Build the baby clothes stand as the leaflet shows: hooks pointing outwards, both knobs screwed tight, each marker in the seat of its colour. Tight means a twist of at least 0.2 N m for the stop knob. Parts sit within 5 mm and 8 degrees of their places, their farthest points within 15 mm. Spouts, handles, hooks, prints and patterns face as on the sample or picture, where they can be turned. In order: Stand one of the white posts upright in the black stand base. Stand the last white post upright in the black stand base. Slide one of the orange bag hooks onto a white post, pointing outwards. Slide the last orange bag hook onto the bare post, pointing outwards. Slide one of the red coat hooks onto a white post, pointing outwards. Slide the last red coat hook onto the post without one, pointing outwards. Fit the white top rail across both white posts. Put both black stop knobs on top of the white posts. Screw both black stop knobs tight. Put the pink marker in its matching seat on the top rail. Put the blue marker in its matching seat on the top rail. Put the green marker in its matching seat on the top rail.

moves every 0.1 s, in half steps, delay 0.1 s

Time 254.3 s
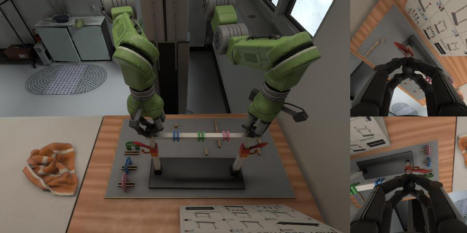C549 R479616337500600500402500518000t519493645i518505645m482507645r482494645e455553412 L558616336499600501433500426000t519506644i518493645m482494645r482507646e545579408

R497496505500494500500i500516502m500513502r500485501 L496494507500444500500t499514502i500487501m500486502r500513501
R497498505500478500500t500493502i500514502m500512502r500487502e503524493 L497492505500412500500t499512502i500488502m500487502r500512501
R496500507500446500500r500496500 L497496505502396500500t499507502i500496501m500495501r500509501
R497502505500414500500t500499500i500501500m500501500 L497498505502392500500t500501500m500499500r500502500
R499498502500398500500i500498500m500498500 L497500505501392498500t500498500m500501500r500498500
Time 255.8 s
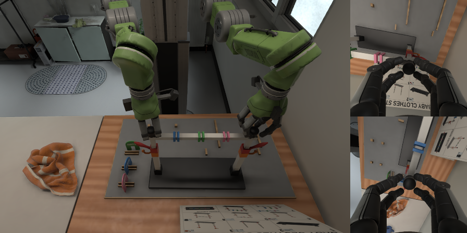C549 R479616337500600500545500411022t519481646i518519647m482519647r482481646e456568410 L558616336499600500595501532021t518518647i518481647m482481647r482519647e544568411

R497498505500394500500 L497498505500392498500
R497498505500394500500 L497498505500392500500
R499496504500394500500 L497496503500392500500e500480498
R497498503500394500500 L499496502500392500500
R499498502500394500500e501504496 L499498502500392500500e499484496
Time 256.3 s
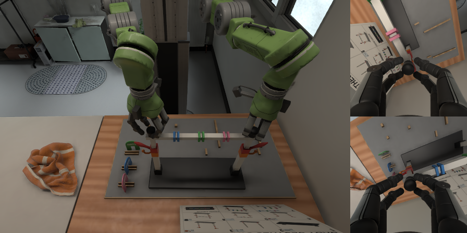C549 R479616337500600500599500484022t519481646i518519647m482519647r482481646e456571409 L557616336500600500528500596021t518518647i518481647m482481647r482519647e544563412

R497496503500394500500e501496498 L499496502500392500500e501494496
R499498504500394500500t500502500i500497500m500497500r500502500 L499498504500392500500t500497500i500503500m500503500r500497500
R497500505500394500500t500505500i500495500m500495500r500505500e501498496 L499498504500392500500t500495500i500505500m500505500r500495500e501500494
R497498505500398500500i500495500m500495500 L497498505500396500500t500495500i500506500m500505500r500495500
R497498505500422500500t500505500i500495500m500494500r500505500 L497498503500422498500t500495500i500506500m500505500r500495500
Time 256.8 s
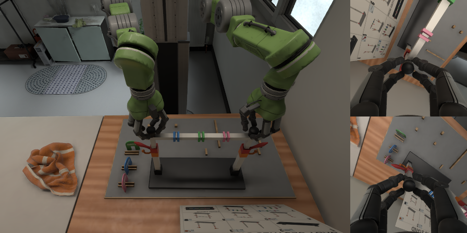C549 R478616337499600500572500569014t519485646i518515647m482515647r482485646e456571409 L558616336500600500439500579013t518514647i518485647m482485647r482515647e544562412

R499496504500450500500t500504500i500495500m500495500r500505500 L497496503500450498500t500495500i500506500m500505500r500495500
R497498505500474500500t500504500i500495500m500494500r500505500 L497498503500474500500t500495500i500506500m500505500r500495500
R497498505500496500500t500504500i500494500m500494500r500505500 L499498504500496500500t500495500i500506500m500505500r500495500
R497498505500540500500t500505500i500494500m500494500r500505500 L499498504500542500500t500497500i500506500m500501500r500494500
R497498505500584500500t500505500i500494500m500499499r500500499 L499498504500586500500t500493497i500511495m500511495r500490495
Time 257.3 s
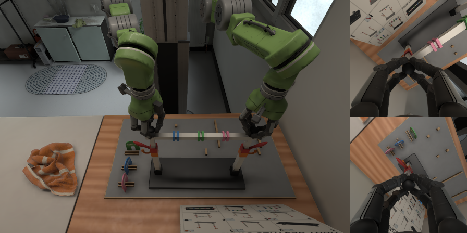C549 R479615337499600500562500578001t519491647i518508647m482509648r482490647e456571409 L558616336500600500429500570001t518508647i518491648m482490647r482510648e544561412

R497500503500610500500i500498499m500497498r500502499 L497498503500610500500t500482490i500528483m500528484r500473484
R497500503500616500500t500513493i500480489m500478489r500520490 L497498503500614500500t500472481i500541468m500541470r500460470
R497500505500614498500t500525485i500465476m500462476r500536478 L497496503500614500500t500469478i500543464m500543466r500458466
R497498505500614500500t500532477i500456463m500454463r500544465 L497496505498614500500t500470479i500542465m500540467r500459467
R497496505500614500500i500457465m500457465r500542467 L497494505498616500500m500540468e502524491
